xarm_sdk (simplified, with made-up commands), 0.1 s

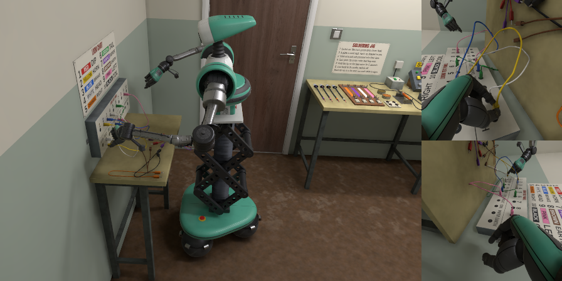R 479 -297 979, 75 0 -66, 0 100 1, 11, tips 15 29 124, 15 65 125, 6 44 74, -10 40 66, -22 39 60. L 521 332 929, 72 -8 -69, 11 99 0, 0, tips 17 -36 125, 16 -58 126, 7 -45 63, -10 -43 56, -22 -42 51. Base. Camera 35 1625 1768, 1 -85 -52, -100 -3 4
right.set_servo_cartesian([479.1, -297.4, 979.0, 179.0, 48.7, 179.1])
right.set_gripper_position(94)
right.move_thumb(14.8, 28.7, 124.5)
right.move_index(15.2, 65.0, 125.3)
right.move_middle(6.1, 43.7, 74.0)
right.move_ring(-10.3, 40.2, 65.9)
right.move_little(-21.5, 39.0, 59.8)
left.set_servo_cartesian([521.3, 331.8, 928.8, -179.8, 46.5, 173.8])
left.set_gripper_position(2)
left.move_thumb(16.6, -36.3, 124.6)
left.move_index(15.7, -58.1, 126.0)
left.move_middle(6.7, -45.0, 62.7)
left.move_ring(-10.0, -43.4, 55.9)
left.move_little(-22.0, -42.2, 50.7)
base.move(0.0, 0.0, 0.0)

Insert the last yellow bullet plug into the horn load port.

right.set_servo_cartesian([479.5, -297.3, 978.8, 179.1, 48.6, 179.1])
right.set_gripper_position(90)
right.move_thumb(15.0, 28.8, 124.5)
right.move_index(15.5, 64.3, 125.5)
right.move_middle(5.8, 43.0, 73.3)
right.move_ring(-10.4, 40.4, 65.9)
right.move_little(-21.3, 38.9, 59.8)
left.set_servo_cartesian([527.2, 332.8, 928.4, -179.5, 46.0, 172.2])
left.set_gripper_position(1)
left.move_thumb(18.0, -49.8, 120.3)
left.move_index(17.8, -44.4, 121.0)
left.move_middle(6.7, -45.1, 63.0)
left.move_ring(-10.1, -43.6, 55.8)
left.move_little(-21.3, -41.4, 51.5)
base.move(0.2, 0.1, 0.0)
